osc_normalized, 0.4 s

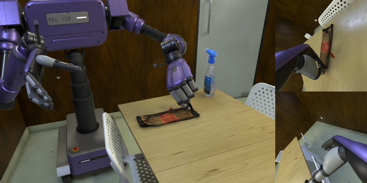R 757 -70 977, 55 74 -39, 64 -68 -37, 168, tips 26 -19 216, 37 182 218, 7 183 219, -22 184 213, -49 181 180. L 823 508 777, 30 40 -87, -79 62 1, 0, tips 27 -69 215, 29 -96 217, 12 -78 110, -18 -75 98, -39 -73 89. Camera 1632 -2 1272, -88 26 -40, 31 95 -6

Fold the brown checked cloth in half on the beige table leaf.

[0.000, 0.000, 0.000, 0.000, 0.000, 0.000, -1.00, 0.000, 0.000, 0.000, 0.000, 0.000, 0.000, 0.000, 0.000, 0.000, 0.000, 0.000, 0.000, 0.000, 0.000, 0.000, 0.008, -0.006, 0.045, 0.000, 0.000, 0.000, 1.00, 0.000, 0.000, 0.000, 0.002, 0.007, -0.001, 0.000, 0.000, 0.000, 0.000, 0.000, 0.000, 0.000, 0.000, 0.000]
